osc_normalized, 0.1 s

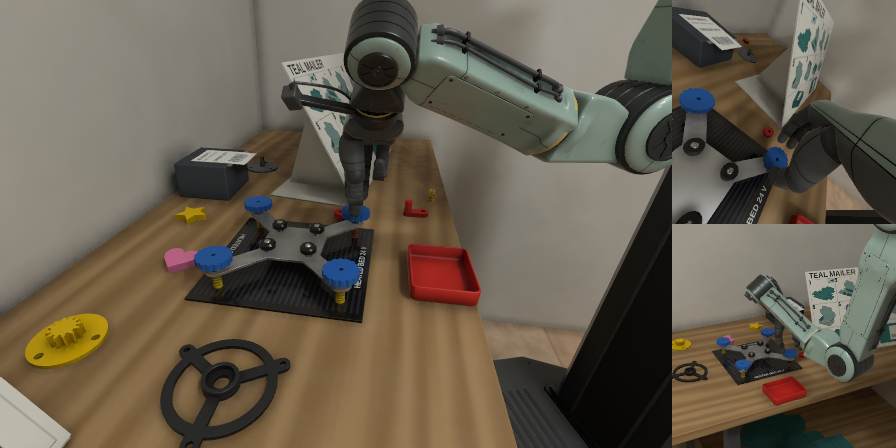R 484 -142 77, 0 0 -100, -25 -97 0, 44, tips 20 27 148, 30 90 150, 8 90 149, -13 49 79. Camera 611 375 317, -16 -86 -48, -99 17 2

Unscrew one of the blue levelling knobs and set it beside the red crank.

[0.003, 0.002, -0.027, -0.001, 0.003, -0.017, 0.21, -0.004, -0.058, 0.009, -0.002, 0.030, 0.010, 0.000, 0.021, 0.010, 0.000, -0.001, 0.008]
